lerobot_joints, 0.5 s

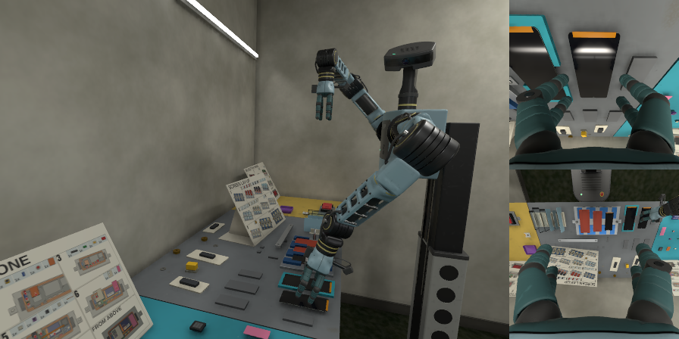R joints 139 10 -95 83 138 -99 -15, 347 30 573, 0 0 -100, 0 100 0, 112, tips 19 -66 131, 19 66 131, -19 66 131, -19 -66 131. L joints 60 86 -114 115 32 -32 -27, 342 391 51, 34 0 -94, 0 100 0, 69, tips 19 42 131, 19 -43 132, -19 -43 131, -19 43 131. Torso joints 832. Base. Camera 264 1170 521, 30 -94 -15, -95 -31 2
{"right_j1.pos": 139.4, "right_j2.pos": 9.7, "right_j3.pos": -95.4, "right_j4.pos": 83.3, "right_j5.pos": 138.1, "right_j6.pos": -98.8, "right_j7.pos": -14.9, "right_grip.pos": 100, "right_thumb_x.pos": 18.6, "right_thumb_y.pos": -65.9, "right_thumb_z.pos": 131.2, "right_index_x.pos": 18.6, "right_index_y.pos": 65.7, "right_index_z.pos": 131.2, "right_middle_x.pos": -18.6, "right_middle_y.pos": 65.7, "right_middle_z.pos": 131.2, "right_ring_x.pos": -18.6, "right_ring_y.pos": -65.7, "right_ring_z.pos": 131.2, "left_j1.pos": 59.8, "left_j2.pos": 86.3, "left_j3.pos": -113.6, "left_j4.pos": 114.7, "left_j5.pos": 32.2, "left_j6.pos": -31.7, "left_j7.pos": -26.8, "left_grip.pos": 62, "left_thumb_x.pos": 19.0, "left_thumb_y.pos": 42.4, "left_thumb_z.pos": 131.5, "left_index_x.pos": 18.6, "left_index_y.pos": -42.7, "left_index_z.pos": 131.6, "left_middle_x.pos": -18.6, "left_middle_y.pos": -42.9, "left_middle_z.pos": 131.3, "left_ring_x.pos": -18.6, "left_ring_y.pos": 42.8, "left_ring_z.pos": 131.4, "t1.pos": 832.0, "forward.pos": 0.0, "left.pos": 0.0, "turn_left.pos": 0.0}

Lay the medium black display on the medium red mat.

{"right_j1.pos": 139.4, "right_j2.pos": 9.7, "right_j3.pos": -95.3, "right_j4.pos": 83.4, "right_j5.pos": 138.1, "right_j6.pos": -98.8, "right_j7.pos": -14.8, "right_grip.pos": 100, "right_thumb_x.pos": 18.6, "right_thumb_y.pos": -65.8, "right_thumb_z.pos": 131.2, "right_index_x.pos": 18.6, "right_index_y.pos": 65.7, "right_index_z.pos": 131.2, "right_middle_x.pos": -18.6, "right_middle_y.pos": 65.7, "right_middle_z.pos": 131.2, "right_ring_x.pos": -18.6, "right_ring_y.pos": -65.7, "right_ring_z.pos": 131.2, "left_j1.pos": 62.2, "left_j2.pos": 78.0, "left_j3.pos": -118.8, "left_j4.pos": 105.9, "left_j5.pos": 30.2, "left_j6.pos": -28.3, "left_j7.pos": -21.6, "left_grip.pos": 62, "left_thumb_x.pos": 18.9, "left_thumb_y.pos": 42.6, "left_thumb_z.pos": 131.5, "left_index_x.pos": 18.6, "left_index_y.pos": -43.0, "left_index_z.pos": 131.5, "left_middle_x.pos": -18.6, "left_middle_y.pos": -43.2, "left_middle_z.pos": 131.3, "left_ring_x.pos": -18.6, "left_ring_y.pos": 43.1, "left_ring_z.pos": 131.3, "t1.pos": 832.1, "forward.pos": 0.0, "left.pos": 0.0, "turn_left.pos": 0.0}
